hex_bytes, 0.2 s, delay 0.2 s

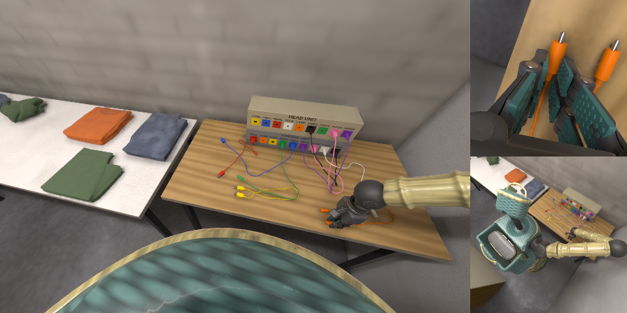R 404 686 243, 0 100 -1, 7 1 100, 13. Base. Camera 704, 0 76 65, 100 0 0

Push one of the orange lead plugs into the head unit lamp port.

81081959D7FB808988FFF800800800
